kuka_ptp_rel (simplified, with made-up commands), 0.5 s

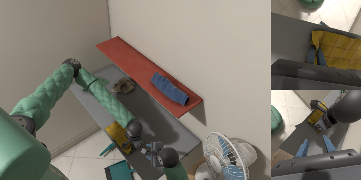R joints 46 37 -64 126 -113 66 -75, 563 57 158, 3 65 -76, 48 66 58, 49. L joints 73 51 -105 124 63 -77 82, 557 193 13, 0 6 -100, -6 100 6, 9. Torso joints 752. Base. Camera 208 -330 1164, 39 57 -72, 82 -57 0

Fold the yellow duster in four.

L: PTP_REL {A1 0.08, A2 0.31, A3 -0.02, A4 0.04, A5 0.18, A6 -0.23, A7 -0.42}
L: GRIP(4.3)
